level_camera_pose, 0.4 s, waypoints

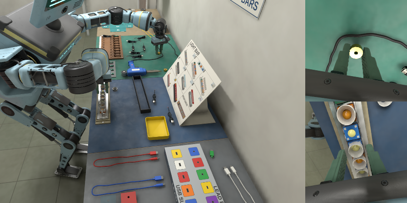R -245 713 885, 0 100 0, 99 0 16, 38. L 77 735 1395, 0 100 0, -90 0 -43, 23. Base. Camera 770, 3 66 75, 100 -4 0
R439678471500600500599500516038 L519684599500600500410500457023 B500500500

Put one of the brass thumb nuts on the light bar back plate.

R445671480500600499599500516038 L515670592500600501446500416017
